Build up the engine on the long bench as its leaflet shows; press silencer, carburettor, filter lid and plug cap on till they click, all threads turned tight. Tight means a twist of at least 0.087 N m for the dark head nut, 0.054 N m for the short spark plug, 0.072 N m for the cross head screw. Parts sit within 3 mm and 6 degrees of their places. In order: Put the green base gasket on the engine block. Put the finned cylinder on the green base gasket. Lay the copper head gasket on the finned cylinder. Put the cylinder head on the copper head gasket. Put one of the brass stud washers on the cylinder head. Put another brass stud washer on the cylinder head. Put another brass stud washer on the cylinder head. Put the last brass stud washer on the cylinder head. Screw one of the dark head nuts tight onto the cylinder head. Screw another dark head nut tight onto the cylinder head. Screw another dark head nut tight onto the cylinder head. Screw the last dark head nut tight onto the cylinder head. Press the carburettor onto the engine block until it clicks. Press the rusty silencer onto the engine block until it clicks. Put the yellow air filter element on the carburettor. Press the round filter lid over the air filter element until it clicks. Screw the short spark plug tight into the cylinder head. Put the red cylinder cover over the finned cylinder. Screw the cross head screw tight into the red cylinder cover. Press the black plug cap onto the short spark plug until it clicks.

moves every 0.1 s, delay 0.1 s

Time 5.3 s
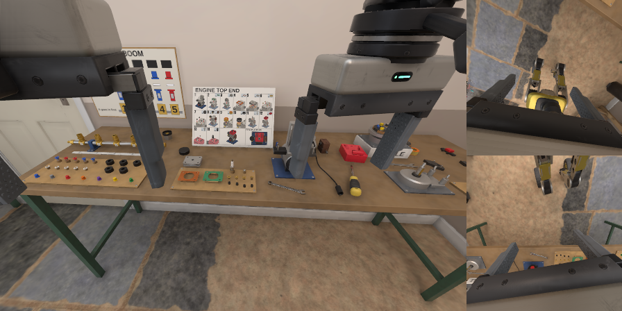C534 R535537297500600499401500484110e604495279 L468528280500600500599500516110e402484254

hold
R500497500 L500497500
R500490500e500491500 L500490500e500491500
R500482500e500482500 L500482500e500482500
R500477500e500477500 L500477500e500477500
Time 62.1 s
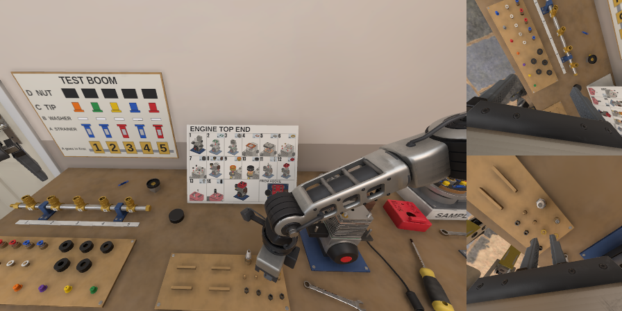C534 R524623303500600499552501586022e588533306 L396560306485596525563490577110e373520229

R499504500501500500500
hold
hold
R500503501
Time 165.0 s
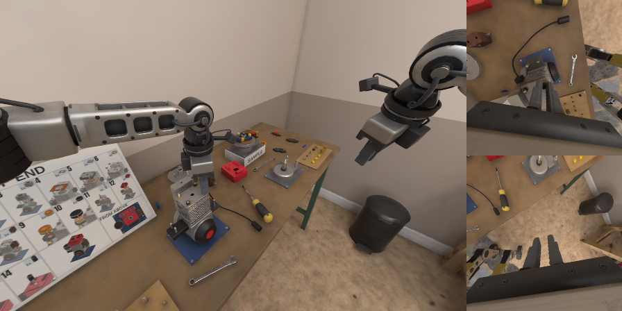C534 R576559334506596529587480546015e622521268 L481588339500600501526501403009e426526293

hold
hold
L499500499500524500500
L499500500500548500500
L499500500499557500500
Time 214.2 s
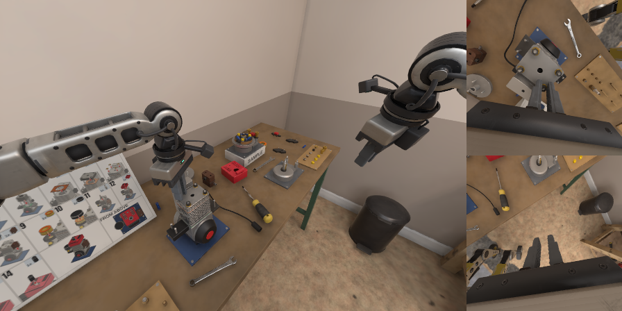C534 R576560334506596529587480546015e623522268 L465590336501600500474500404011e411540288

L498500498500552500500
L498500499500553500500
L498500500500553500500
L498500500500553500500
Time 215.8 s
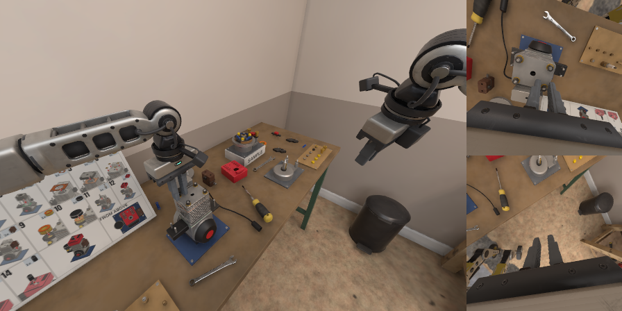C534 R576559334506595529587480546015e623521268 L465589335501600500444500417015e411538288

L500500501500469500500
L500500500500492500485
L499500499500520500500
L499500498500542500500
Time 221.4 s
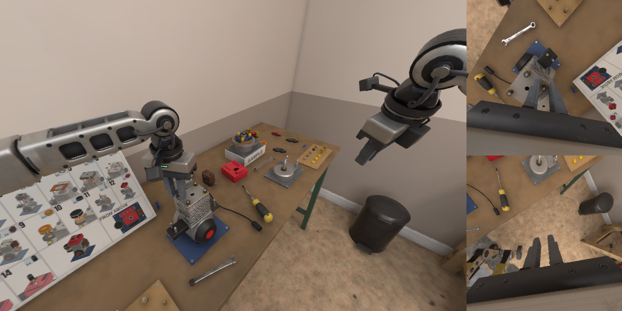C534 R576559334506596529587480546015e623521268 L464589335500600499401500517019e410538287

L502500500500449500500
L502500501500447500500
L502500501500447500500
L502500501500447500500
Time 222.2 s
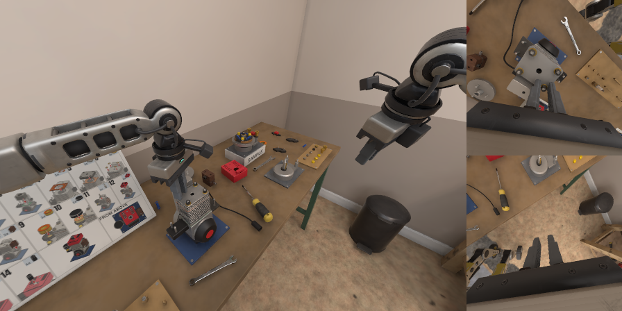C534 R576559334506596529587480546015e622521268 L465589336501600500475500403015e411538288

L500500499500520500500
L499500499500542500500
L499500498500552500500
L498500499500553500500
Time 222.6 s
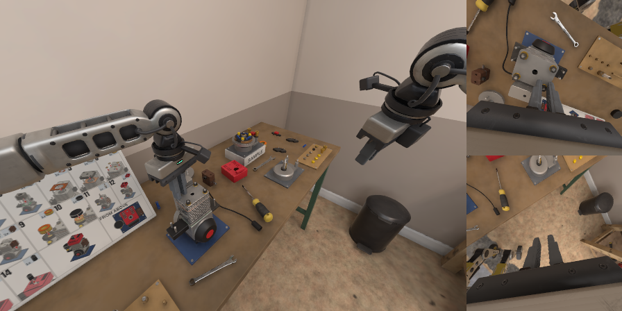C534 R576559334506595529587480546015e622521269 L465589335500600499441500419010e411538288

L498500499500553500500
L498500500501553500500
L498500500501553500500
L498500501501550500500
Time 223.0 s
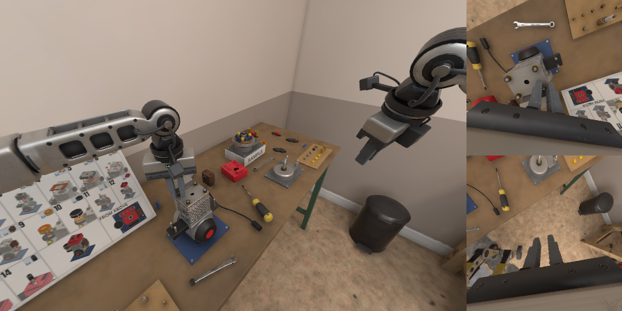C534 R576559334506595529587480546015e622521268 L464589335500600499401500485010e410538288

L499500501500531500500
L500500501500511499500
L501500501
hold
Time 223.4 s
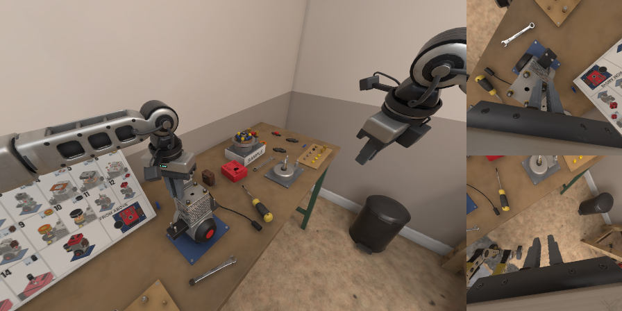C534 R576559334506595529587480546015e622521268 L463589335500600499403500523010e409537287

L501500501500496500510
L502500501500477500505
L503500500500457500500
L503500500500448500500
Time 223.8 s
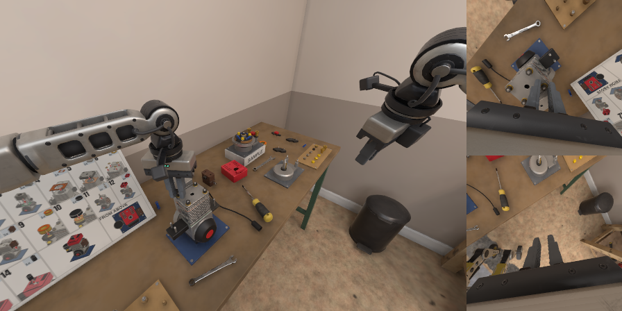C534 R576559334506596529587480546015e622521268 L464589335500600499400500500015e410537287

L503500501500447500500
L502500501500447500500
L501500501500447500500
L501500502500446500500
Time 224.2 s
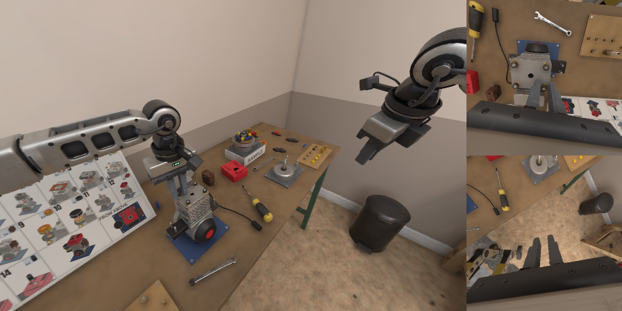C534 R576559334506596529587480546015e622521268 L465588335501600500430500429015e410538288

L501501502499450500500
L501501501499469500500
L500500500500492500485
L500499499500520500500
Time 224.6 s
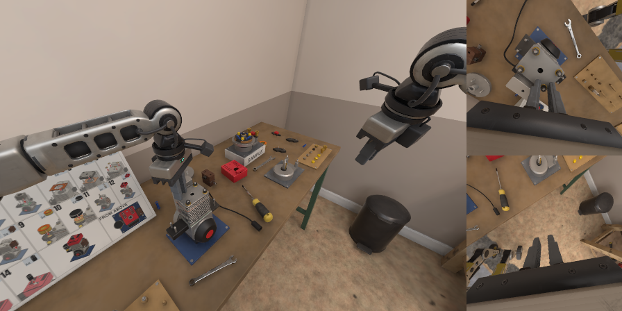C534 R576559334506596529587480546015e622521268 L465589336501600499480500402015e411539288

L499499498500543500500
L499499498501552500500
L498499499501553500500
L498499499500554500500
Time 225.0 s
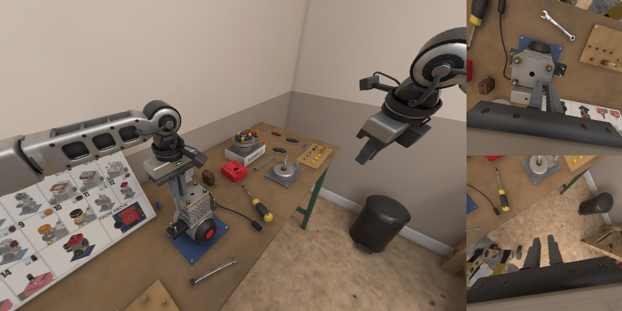C534 R576559334506596529587480546015e622521268 L465589335500600500427500431009e411539288

L498499500500554500500
L498499501500553500500
L498499501501550500500
L499499501501532500500e498495499
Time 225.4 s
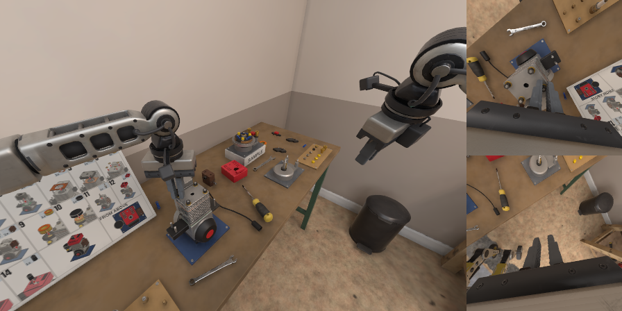C534 R576559334506595529587480546015e623521269 L464589335500600499400500504009e410538288

L501499501501508500510
L502499501500479500506
L503499501500458500500
L503500501500449500500
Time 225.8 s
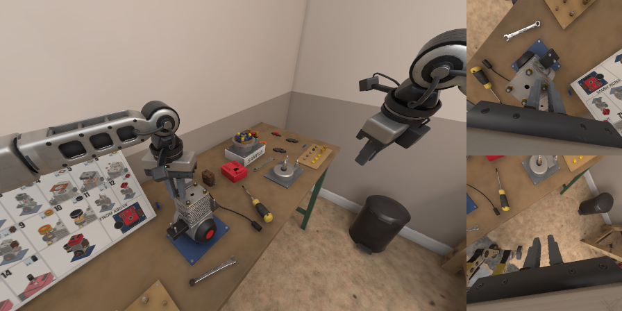C534 R576559334506596529587480546015e622521268 L464589335500600499400500500015e410537288

L502501501500447500500
L502501501500447500500
L502500501500447500500
L502500502500447500500
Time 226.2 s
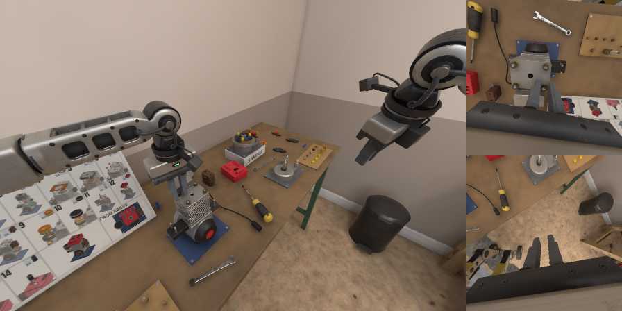C534 R576559334506596529587480546015e622521268 L465589335500600499429500430015e410538288

L501500502500450500500
L500500501500469500500
L500500500500492500485
L499500499500520500500
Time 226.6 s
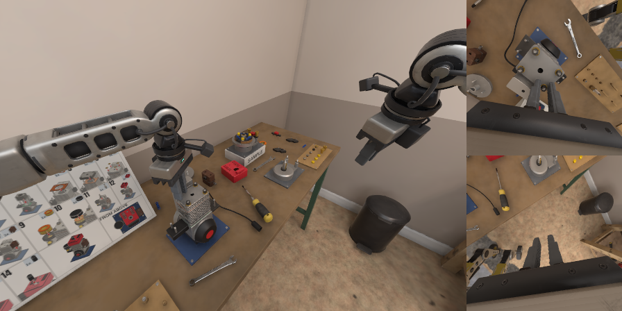C534 R576559334506596529587480546015e622521268 L465589336501600500478500402015e411539288

L499500498500542500500
L498500499500552500500
L498500499500553500500
L498500499501553500500
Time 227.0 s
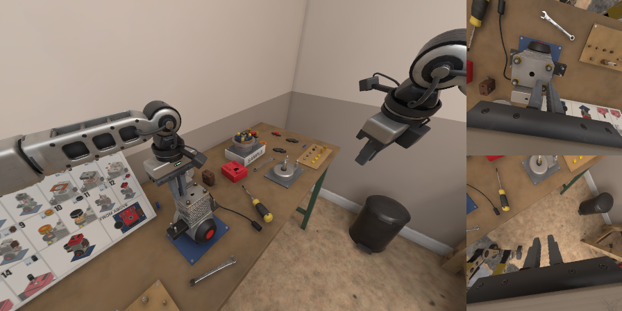C534 R576559334506595529587480546015e622521269 L465589335500600499426500432010e411538288

L498500500501553500500
L498500501500553500500
L498500501500549500500
L499500501501531500500
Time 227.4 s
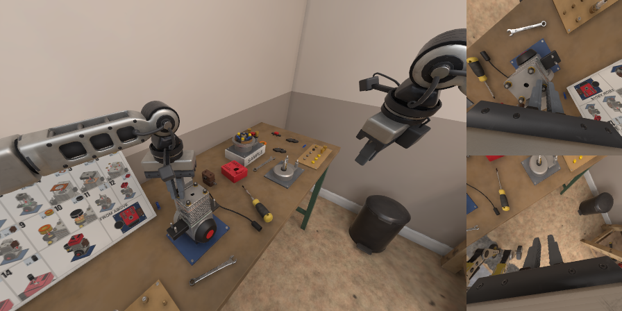C534 R576559334506595529587480546015e623521269 L464589335500600499400500504010e410538288

L501500501501508500510
L502500501500480500505
L503500501500458500500
L503501501500449500500
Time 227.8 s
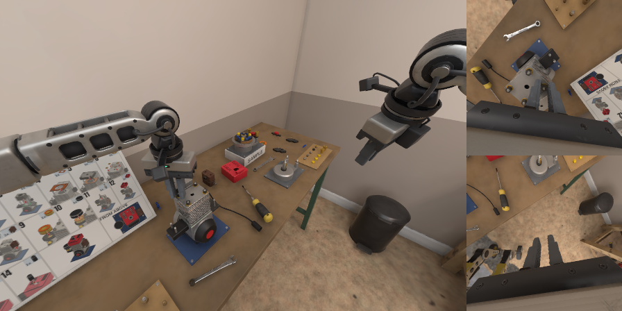C534 R576559334506596529587480546015e622521268 L464589335500600499400500500015e410538287

L503500501500447500500
L502500501500447500500
L502500501500447500500
L501500502500447500500e500497500
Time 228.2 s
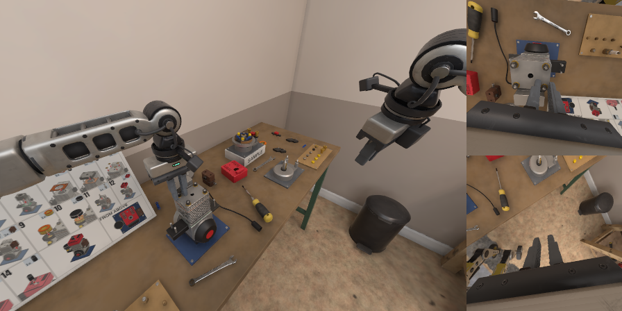C534 R576559334506596529587480546015e622521268 L465589335500600499429500429015e411539288

L501500502500450500500
L500500501500469500500
L500500500500493500485
L500500500500520500500
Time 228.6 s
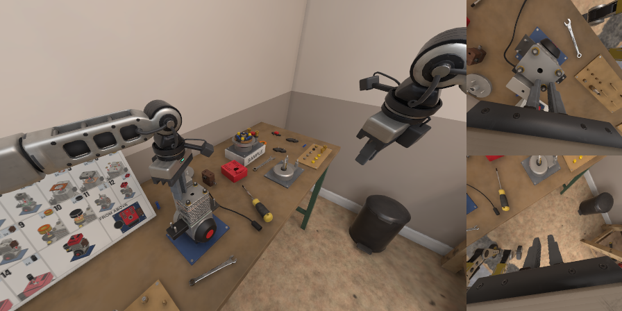C534 R576559334506596529587480546015e622521268 L465589336501600500478500402015e411538288

L499500499500542500500
L499500498500551500500
L498500499500553500500
L498500499500553500500
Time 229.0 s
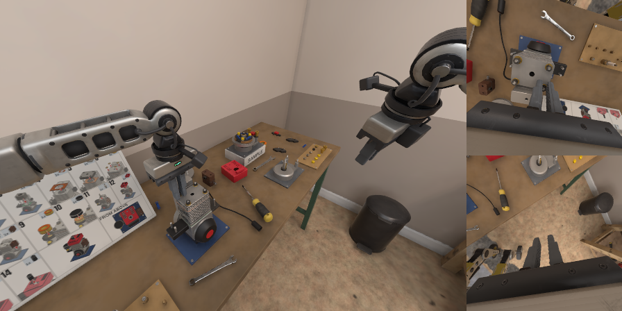C534 R576559334506595529587480546015e622521268 L465589335500600499427500432009e411538288

L498500500501553500500
L498500500501553500500
L498500501500550500500
L499500501500532500500
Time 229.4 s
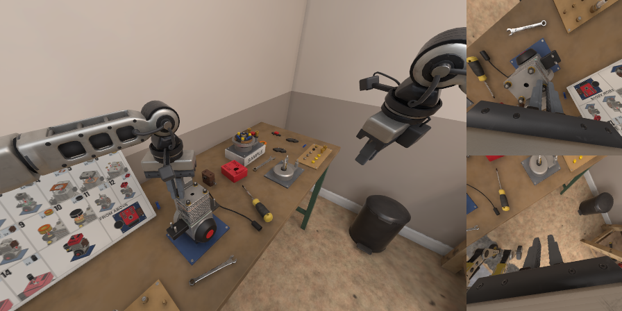C534 R576559334506595529587480546015e623521268 L464589335500600499400500504009e410537288

hold
L501500501
hold
L501500501500496499510
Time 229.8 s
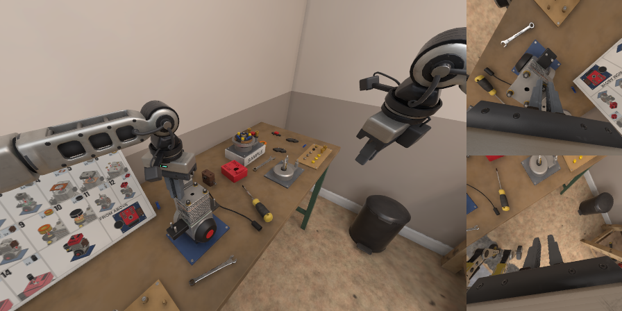C534 R576559334506595529587480546015e622521269 L463589335499600499403499523009e410537288

L502500501500480499506
L503500500500462500500
L503500500500453500500
L502500500500452500500
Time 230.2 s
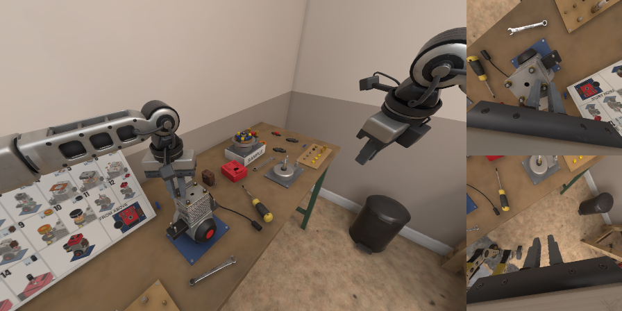C534 R576559334506596529587480546015e622521268 L464589335500600499401500485015e410538288

L502500501500452500500
L502500501500455500500
L501500501500472500500
L500500500500493500485
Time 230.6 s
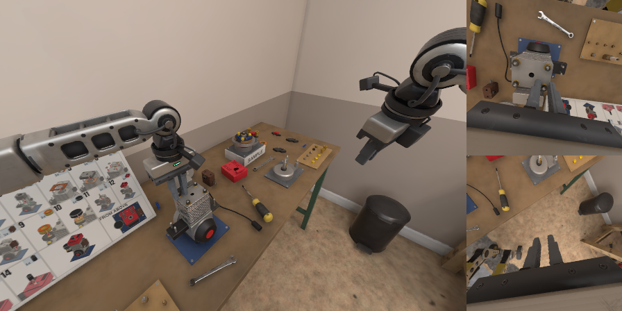C534 R576559334506596529587480546015e622521268 L465589335501600500432500427015e410538288

L499500499500519500500
L499500500500539500500
L499500500500547500500
L499500500501548500500
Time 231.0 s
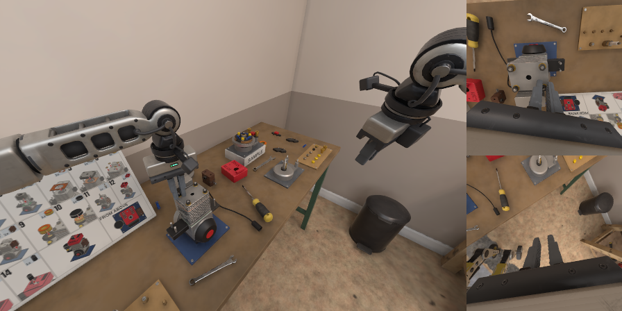C534 R576559334506595529587480546015e622521269 L464589335500600499411500454009e410538288

L499500500501548500500
L499500501500545500500
L500500501500529500500
L501500501500508500510
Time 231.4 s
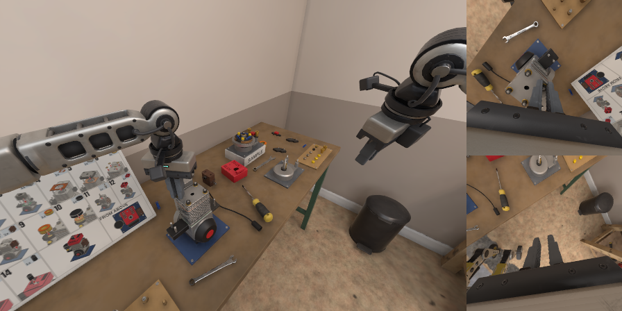C534 R576559334506595529587480546015e623521269 L463589335499600499402500518009e410538288

L502500501501482499506
L502500500500462499500
L502500500500454500500
L502500501500453500500
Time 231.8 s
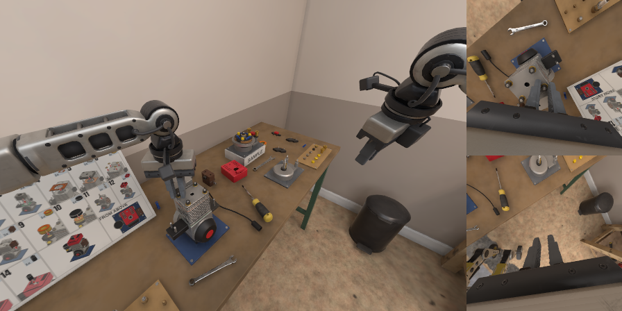C534 R576559334506596529587480546015e622521268 L464589335500600499401500485015e410538287

L502500501500453500500
L502500501499456500500e502498501
L501500501500472500500
L500500500500493500485
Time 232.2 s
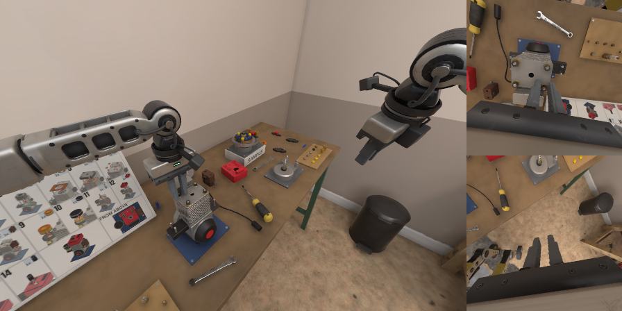C534 R576559334506595529587480546015e622522268 L465589335501600499431500428015e411538288

L499501499500518500500
L499500500500538500500
L499500500500547500500
L499500500500548500500
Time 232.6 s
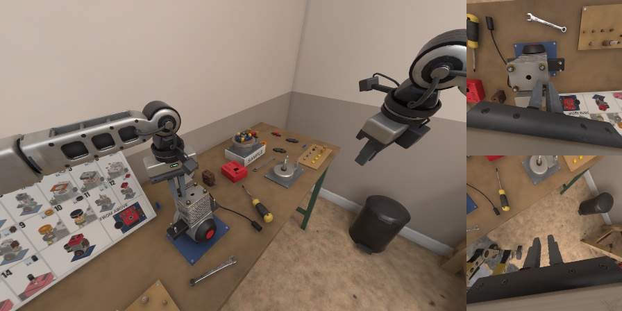C534 R576559334506595529587480546015e623521268 L464589335500600499411500455009e410538288

L499500500501548500500
L499500501501545499500
L500500501500529499500
hold
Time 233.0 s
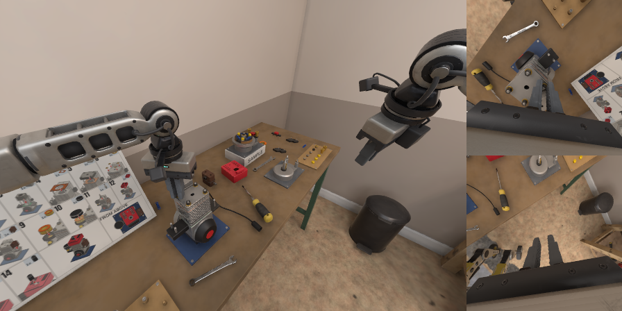C534 R576559334506596529587480546015e623521268 L463589335500600500402500518010e410538287

L501500500
hold
L501500500500501500510
L501500500500501500506
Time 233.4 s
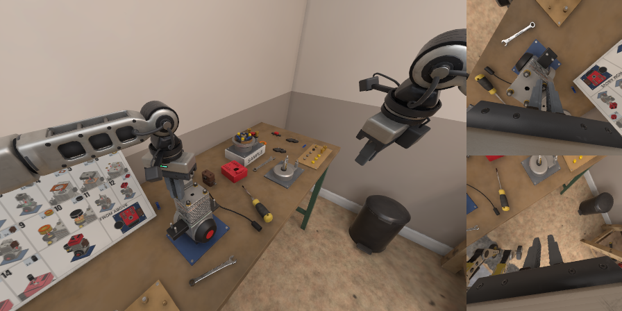C534 R576559334506596529587480546015e623521268 L463589335500600499402500522012e410538287

hold
hold
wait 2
L500496500
L499491499
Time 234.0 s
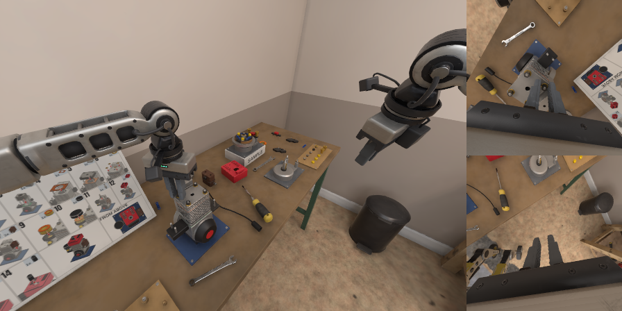C534 R576559334506596529587480546015e622521268 L463589335500600499403500523016e410538287

L495487495
L488487488
L475491476500499500500
L462495465500497500500
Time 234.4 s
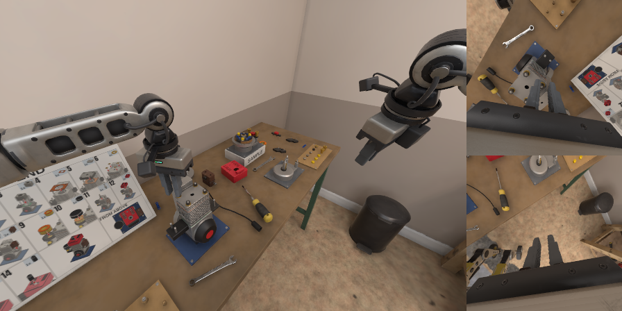C534 R576559334506596529587480546015e622521268 L461584332500600499403500523016e406536286

L455499459499495499500
L453502457499493499500
L452505458498492499500
L451507459498491500500
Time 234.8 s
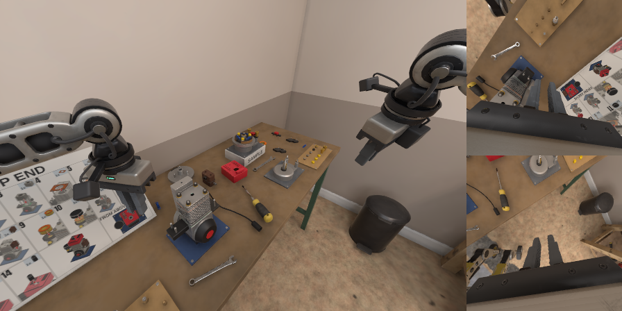C534 R576559334506596529587480546015e623521268 L443583316501600500401501516016e388536270

L450508461498489500500
L449508462498489499500
L448509464498489499500
L447510465497488500540
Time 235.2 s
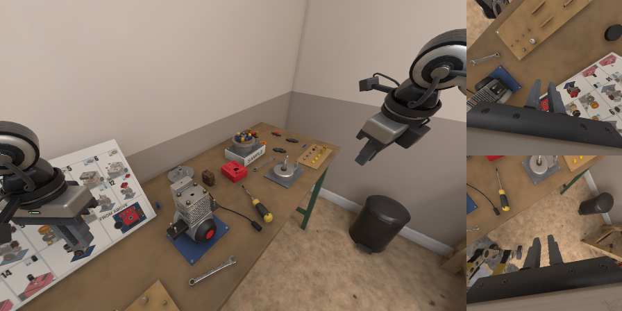C534 R576559334506596529587480546015e623521268 L421586299502600498400502501016e374537245

L446511468497488500540
L445511470498488500540
L444512472498487500524
L443512474498487500500
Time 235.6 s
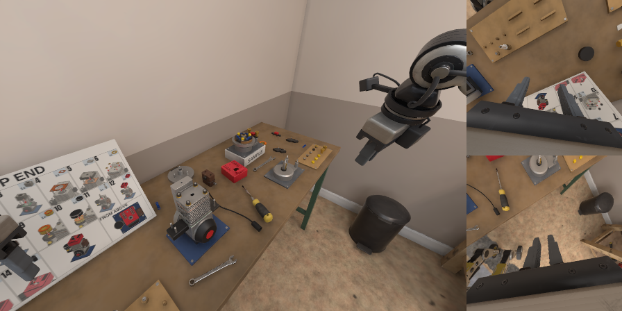C534 R576559334506596529587480546015e623521268 L398591285504600495402503483057e371536220

L443513476498488500500
L443514477498489500500e503498478
L442515479498489500500e502500486
L441516482498489501500e501501494
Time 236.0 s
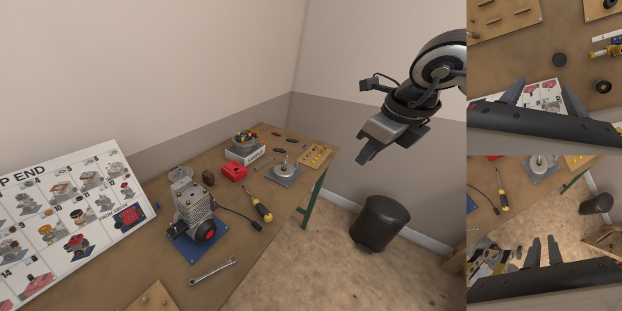C534 R576559334506596529587480546015e622521268 L373597274506600493406503465072e373533206

L441517483498490501500
L441518485498491501500
L442520487499492501500
L443523488499493501500
